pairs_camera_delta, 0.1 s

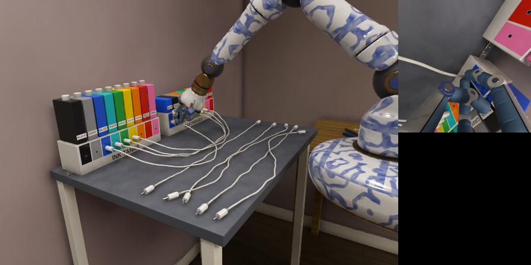R -69 -39 1082, -45 70 56, -70 -66 26, 15, tips 0 28 102, 8 4 146, -8 5 146. Base. Camera 352, -4 -95 -31

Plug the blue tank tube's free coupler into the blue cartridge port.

position x=+5 y=+3 z=-2 grip=+3 thumb thumb_x=+0 thumb_y=+0 thumb_z=+0 index index_x=-13 index_y=+7 index_z=-3 middle middle_x=+13 middle_y=+6 middle_z=-4 | base forward=+0 left=+0 turn_left=+0.0
